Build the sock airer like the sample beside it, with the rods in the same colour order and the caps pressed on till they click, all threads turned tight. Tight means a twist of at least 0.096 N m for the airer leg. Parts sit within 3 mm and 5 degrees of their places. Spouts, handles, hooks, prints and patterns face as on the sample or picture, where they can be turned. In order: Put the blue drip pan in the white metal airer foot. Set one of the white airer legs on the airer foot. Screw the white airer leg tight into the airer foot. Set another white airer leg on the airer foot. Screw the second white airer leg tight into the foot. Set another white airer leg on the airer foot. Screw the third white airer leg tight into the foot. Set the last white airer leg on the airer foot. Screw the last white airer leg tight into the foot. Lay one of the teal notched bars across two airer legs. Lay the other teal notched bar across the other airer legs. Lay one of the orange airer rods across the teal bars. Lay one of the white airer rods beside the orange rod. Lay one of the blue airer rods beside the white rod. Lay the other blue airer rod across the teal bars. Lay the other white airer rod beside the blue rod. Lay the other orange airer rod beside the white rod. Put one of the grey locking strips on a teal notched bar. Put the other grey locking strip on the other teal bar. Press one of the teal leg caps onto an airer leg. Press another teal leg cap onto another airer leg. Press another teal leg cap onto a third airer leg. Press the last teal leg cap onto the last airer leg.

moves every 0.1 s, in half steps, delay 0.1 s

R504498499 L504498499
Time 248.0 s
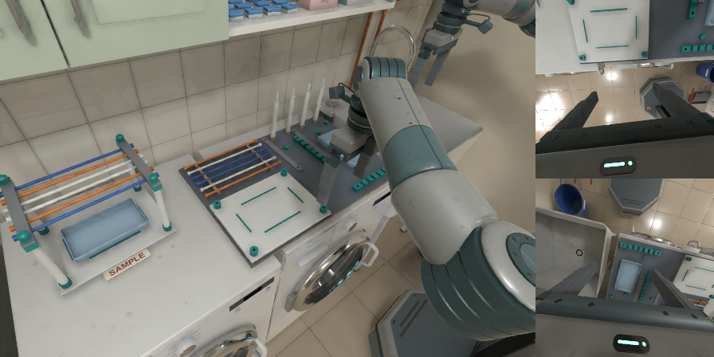C545 R624602457500600500425500434128e705549479 L550621366500600500575500566128e562567283

R508498500
R518498500
R536498503
R560496507
R584496510 L504496501
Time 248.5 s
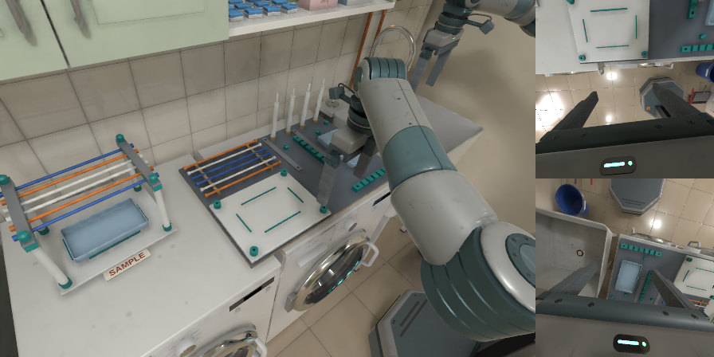C545 R627602458500600500425500434128e709549481 L550621366500600500575500566128e562567283

R602496511
R613496511
R618496513500500500500
R615496512e600502529
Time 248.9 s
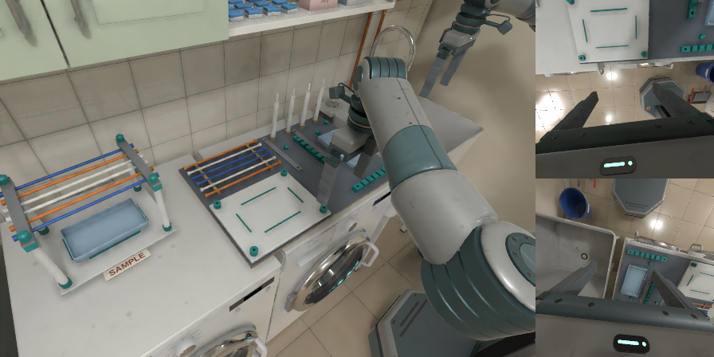C545 R642602459500600500425500434128e724549487 L550621366500600500575500566128e562567283

R604496511
R586498509
R565498506
R540498504
